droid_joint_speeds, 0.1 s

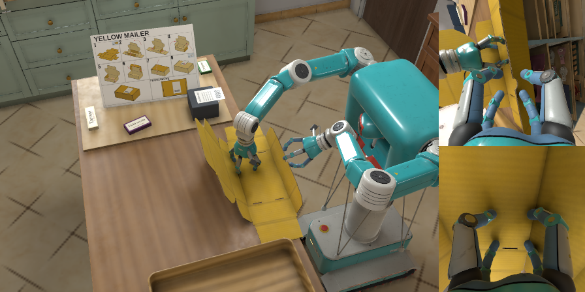R joints 110 16 -109 38 -52 80 -96, 602 -55 15, 0 0 -100, 69 -72 1, 70, tips 0 -42 123, 41 0 123, 0 42 123, -42 0 123. L joints 103 42 -83 129 -136 78 -38, 458 16 87, 74 -29 -61, -66 -50 -56, 44, tips 0 28 123, 28 0 123, 0 -29 123, -28 0 124. Torso joints 324. Base. Camera 986 1001 1329, -18 -66 -73, -96 28 -2

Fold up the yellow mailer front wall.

[0.14, 0.06, -0.03, 0.15, 0.00, 0.02, 0.22, 0.44, 0.000, 0.000, 0.000, 0.000, 0.000, 0.000, 0.000, 0.000, 0.000, 0.000, 0.000, 0.000, 0.25, 0.06, 0.10, 0.26, 0.27, 0.17, 0.18, 0.65, 0.000, 0.000, 0.000, 0.000, 0.000, 0.000, 0.000, 0.000, 0.000, 0.000, 0.000, 0.000, -0.018, 0.000, 0.000, 0.00]
